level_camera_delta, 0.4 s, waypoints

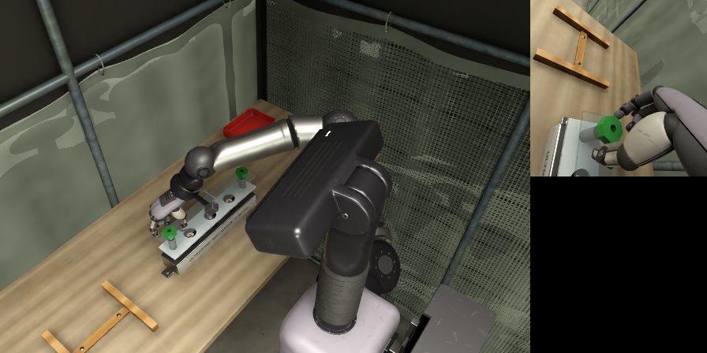R -226 844 671, 1 100 1, -95 1 -31, 27, tips 12 12 104, 13 67 105, 6 37 61, -9 34 55. Base. Camera 977, -1 71 71, 100 1 0

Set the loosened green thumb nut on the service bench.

R500499499499605501501t500500500i500500500m499500501r500500500 B500500500
